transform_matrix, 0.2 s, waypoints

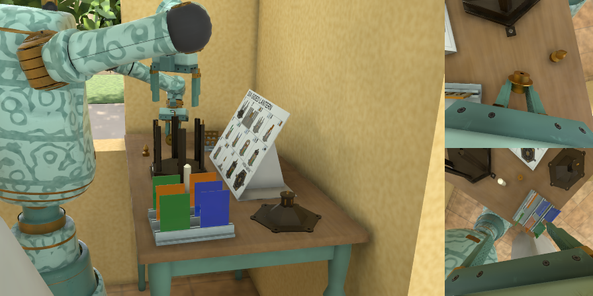R 359 -113 1104, 0 0 -100, 71 -71 1, 110. L 469 461 831, -14 -32 -94, -87 49 -4, 29. Base. Camera 113 -1273 1336, 30 91 -29, 95 -30 2
right matrix: 0.707 0.707 0.003 0.359 0.707 -0.707 -0.004 -0.113 0.000 0.005 -1.000 1.104; gripper: 0.110
left matrix: -0.474 -0.869 -0.139 0.469 -0.809 0.493 -0.322 0.461 0.348 -0.040 -0.937 0.831; gripper: 0.029
base: 0.000 0.000 0.000

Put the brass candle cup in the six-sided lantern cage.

right matrix: 0.707 0.707 0.005 0.358 0.707 -0.707 -0.004 -0.113 0.000 0.006 -1.000 1.105
left matrix: -0.587 -0.808 0.056 0.458 -0.796 0.563 -0.222 0.469 0.148 -0.174 -0.974 0.843; gripper: 0.019
